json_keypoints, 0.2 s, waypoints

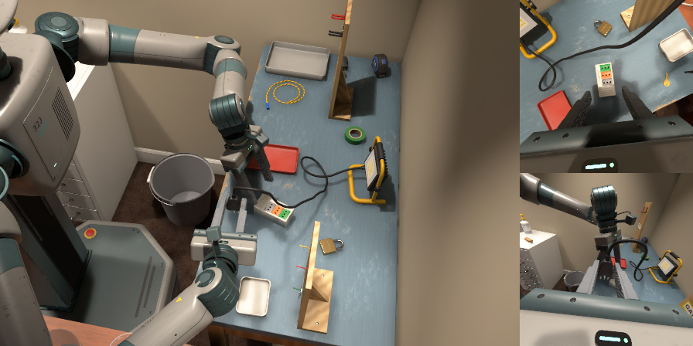R 566 -134 217, 1 95 -31, 100 -1 0, 35. L 616 5 93, 32 -14 -94, -42 -91 -1, 74. Camera 666 -738 1131, -4 61 -79, 100 9 1
{"right": {"points": [565.1, -248.3, 253.6, 538.3, -134.0, 216.6, 593.2, -134.3, 216.6]}, "left": {"points": [577.8, 21.5, 205.9, 596.4, -37.4, 92.9, 636.0, 47.6, 94.0]}}

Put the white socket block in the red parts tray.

{"right": {"points": [564.6, -247.6, 253.9, 555.3, -133.4, 217.0, 575.3, -133.5, 217.1]}, "left": {"points": [580.3, 19.3, 183.7, 599.2, -40.1, 71.0, 638.8, 44.9, 71.8]}}
